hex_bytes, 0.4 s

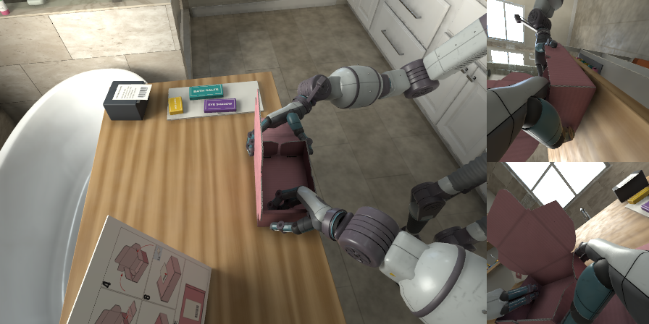R 96 676 534, -1 28 -96, -100 -1 1, 119, tips 22 -21 146, 29 143 143, 6 144 146. L 70 690 324, -72 69 -1, 2 0 -100, 10, tips 19 -44 153, 29 -74 153, 6 -74 153. Base. Camera 723, -2 81 59, 100 2 0

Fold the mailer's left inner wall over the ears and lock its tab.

8008008008008008000008008008008008008008008008007FF808801800800800DDD80583080180E7B78028017E9801800800800
